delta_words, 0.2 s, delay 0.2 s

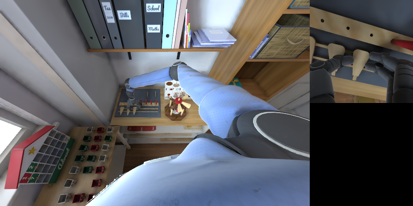R -220 957 633, -1 100 0, 98 0 20, 32, tips 0 -31 159, 15 28 160, -15 20 160. Base. Head -23 53. Camera 979, 0 80 60, 100 0 0

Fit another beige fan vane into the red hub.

R right 4 up 45 away 2 tipleft 2 close 15t500505498i500496499m500496498 B500500500 E501500
